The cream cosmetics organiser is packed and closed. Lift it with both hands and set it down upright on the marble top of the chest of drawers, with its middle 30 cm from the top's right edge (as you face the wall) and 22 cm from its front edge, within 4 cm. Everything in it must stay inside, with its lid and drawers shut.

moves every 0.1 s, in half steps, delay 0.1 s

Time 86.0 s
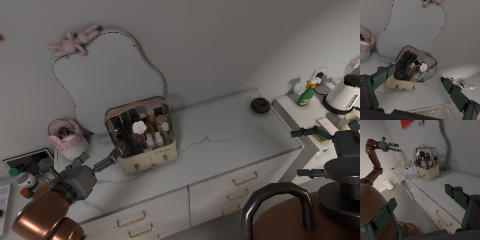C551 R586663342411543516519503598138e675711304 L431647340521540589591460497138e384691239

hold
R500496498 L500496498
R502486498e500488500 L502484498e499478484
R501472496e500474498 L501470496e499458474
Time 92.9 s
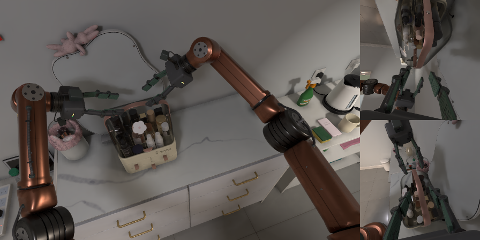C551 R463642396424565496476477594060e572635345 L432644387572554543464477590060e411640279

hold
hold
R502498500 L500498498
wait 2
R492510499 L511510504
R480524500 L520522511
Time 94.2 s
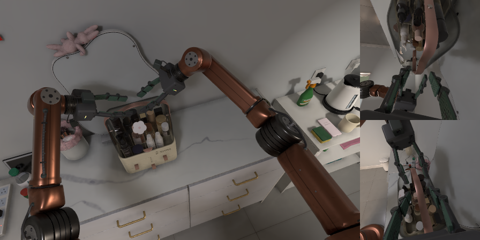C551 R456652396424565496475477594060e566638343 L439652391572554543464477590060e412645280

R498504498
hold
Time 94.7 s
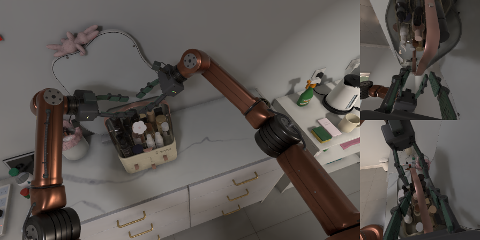C551 R456652396424565496476477594060e566639343 L439652391572554543464477590060e412645280

R500498500500500500460 L500500500500500500460
R500498500500500500460 L500500500500500500460
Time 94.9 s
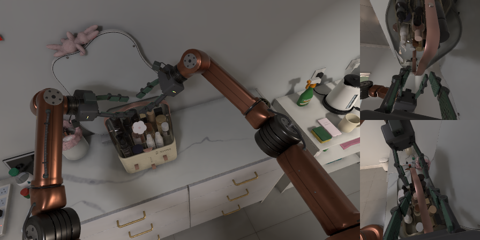C551 R456652396424565496476477594055e566638343 L439652391572554543464477590057e412645280

R500498498500500500460 L500498498500500500460
R502498498500500500460 L502498498500500500460
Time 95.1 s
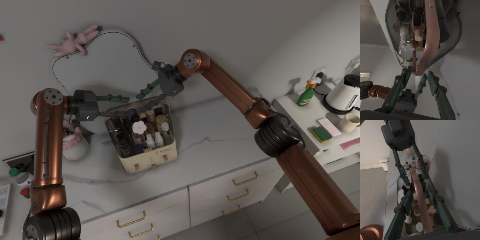C551 R455652397424565496476477594039e566638343 L439653391572554543464477590042e413645280

R502498498500500500466 L502498498500500500462
hold
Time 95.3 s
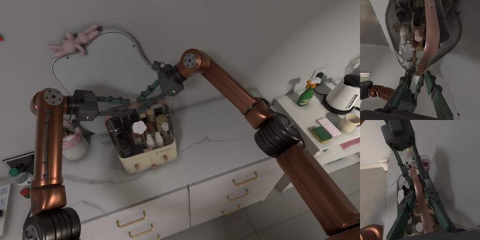C551 R455652396424565496476477594025e566638343 L439652391572554543464477590029e412645280

hold
hold
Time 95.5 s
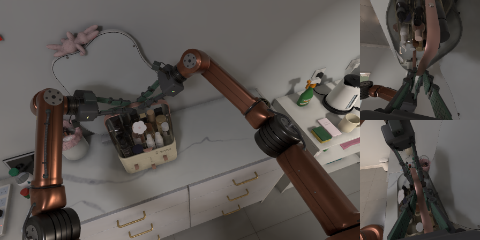C551 R455652396424565496476477594022e566638343 L439652391572554543464477590022e412645280

hold
L500498500
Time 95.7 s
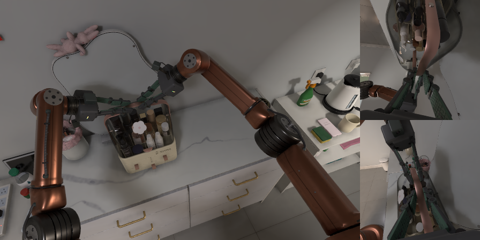C551 R455652396424565496476477594022e566638343 L439652391572554543464477590022e412645280

R502494500 L500494500
R502490500 L500488500
R502482500 L500482500
R502474500 L500474500
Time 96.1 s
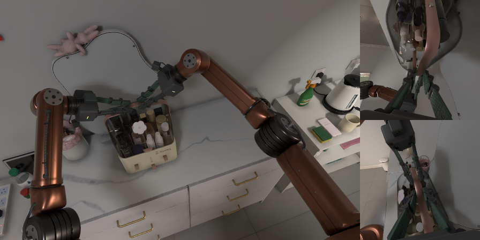C551 R455652396424565496476477594022e566638343 L439652391572554543464477590022e413645280

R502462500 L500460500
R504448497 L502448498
